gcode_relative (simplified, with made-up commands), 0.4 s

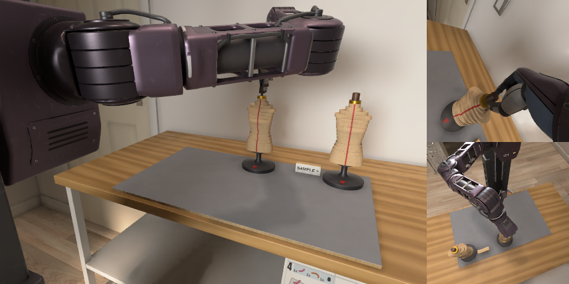R 601 -246 269, 0 0 -100, 90 44 0, 6, tips 13 26 104, 13 52 106, 6 37 55, -9 35 49, -18 34 45. Base. Camera -207 -421 360, 87 37 -31, 39 -92 -1

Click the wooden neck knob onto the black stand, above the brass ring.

G91 G1 X0.0 Y0.2 Z-1.4 A0.0 B0.0 C0.0 S20.3
M100 (thumb) -0.8 -9.8 0.0
M100 (index) 0.0 9.0 -0.1
M100 (middle) 0.0 1.0 2.9
M100 (ring) 0.1 -1.0 4.1
M100 (little) -0.4 -1.0 2.0
